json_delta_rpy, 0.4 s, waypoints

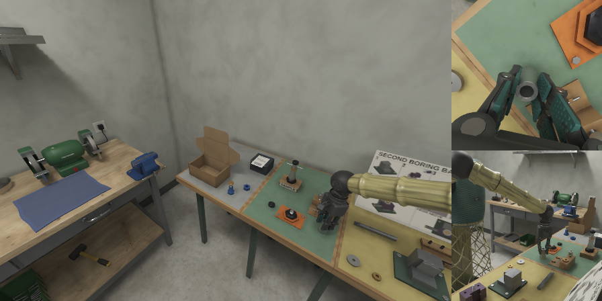R 779 0 55, 0 0 -100, 76 65 0, 27. Camera 122 53 724, 69 51 -52, 59 -81 0

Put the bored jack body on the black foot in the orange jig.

{"arm": {"position": {"x": -0.4, "y": 0.5, "z": 5.7}, "rotation": {"roll": 0.0, "pitch": 0.0, "yaw": 1.0}, "grip": 0.00}}
